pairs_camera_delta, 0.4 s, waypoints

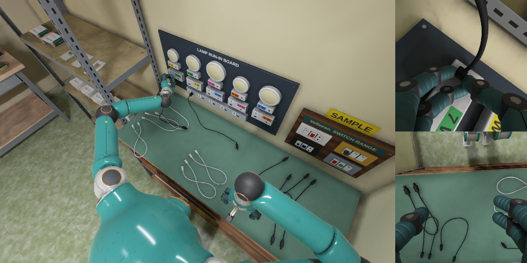R 147 268 701, 7 55 83, -79 -47 38, 80, tips 0 -49 146, 12 47 146, -12 47 146. L -170 -334 1216, 2 -74 68, -59 -56 -59, 0, tips 0 8 143, 12 -13 147, -12 3 143. Base. Camera 1024, -7 -55 -83

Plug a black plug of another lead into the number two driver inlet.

R: position x=+1 y=+0 z=+0 grip=+1 thumb thumb_x=+0 thumb_y=+0 thumb_z=+0 index index_x=+0 index_y=+1 index_z=+0 middle middle_x=+0 middle_y=+1 middle_z=+0 | L: position x=+0 y=+1 z=+0 rotation rx=+0.2 ry=+0.2 rz=+0.2 grip=+3 thumb thumb_x=+0 thumb_y=+4 thumb_z=+1 index index_x=+0 index_y=-4 index_z=+0 middle middle_x=+0 middle_y=-4 middle_z=+0 | base forward=+0 left=+0 turn_left=+0.0
